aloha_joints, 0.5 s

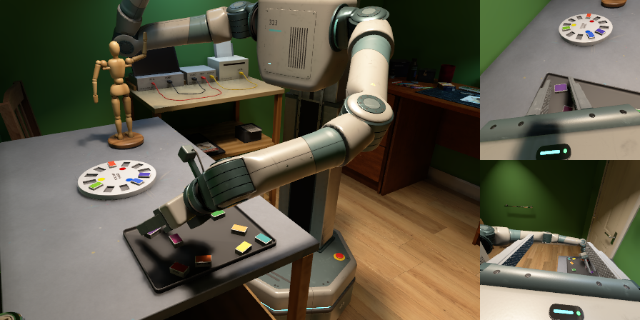R joints 69 49 -11 137 -72 67 25, 411 -117 530, 28 93 -22, 95 -31 -10, 128. L joints 67 26 -69 50 -63 65 -77, 790 111 35, 9 -78 -62, -99 -11 0, 41. Torso joints 694. Base. Camera 1177 674 495, -70 -58 -42, -64 77 1
[1.168, 0.459, -1.200, 0.872, -1.093, 1.141, -1.343, 0.32, 1.208, 0.853, -0.191, 2.395, -1.260, 1.166, 0.430, 1.00, 0.694, 0.000, 0.000, 0.000]

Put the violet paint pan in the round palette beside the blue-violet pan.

[1.159, 0.451, -1.198, 0.852, -1.093, 1.140, -1.361, 0.32, 1.208, 0.853, -0.191, 2.395, -1.259, 1.166, 0.430, 1.00, 0.694, 0.000, 0.000, 0.000]
